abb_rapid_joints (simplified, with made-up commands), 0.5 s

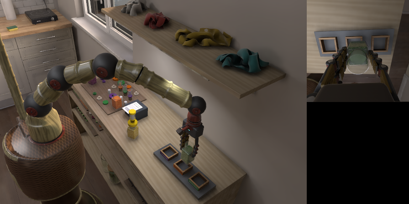R joints 46 42 16 58 1 64 -47, 553 -544 176, 0 1 -100, 0 -100 -1, 55. Torso joints 272. Base. Camera -130 -1107 1112, 50 63 -60, 79 -61 2
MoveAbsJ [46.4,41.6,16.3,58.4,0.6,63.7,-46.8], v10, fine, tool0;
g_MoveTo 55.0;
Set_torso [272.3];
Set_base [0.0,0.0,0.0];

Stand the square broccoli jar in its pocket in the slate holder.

MoveAbsJ [50.6,55.8,9.6,43.1,0.3,70.9,-50.3], v200, fine, tool0;
g_MoveTo 40.2;
Set_base [0.1,0.0,0.0];
